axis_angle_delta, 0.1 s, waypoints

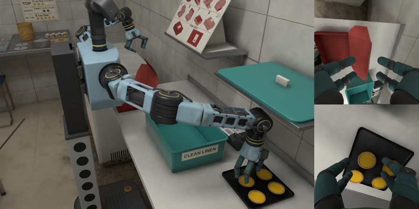R 453 -587 920, 0 0 -100, 92 40 0, 68, tips 19 -42 131, 19 42 131, -19 42 131, -19 -42 131. L 318 304 1132, 31 -14 -94, 95 4 31, 41, tips 19 28 113, 19 -29 113, -19 -29 113, -19 28 113. Base. Camera -96 -1152 1602, 29 82 -48, 94 -34 -1

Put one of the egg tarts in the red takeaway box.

right position: 0.0 0.0 0.0; rotation: -0.30 -0.16 0.94 0.8; gripper: 6.8; thumb: 0.0 0.0 0.0; middle: 0.0 0.0 0.0; ring: 0.0 0.0 0.0
left position: 0.0 0.0 0.0; rotation: -0.43 0.90 -0.03 0.4; thumb: 0.0 0.0 0.0; index: 0.0 0.0 -0.1; middle: 0.0 0.0 0.0; ring: 0.0 0.0 0.0
base: 0.0 0.0 0.0
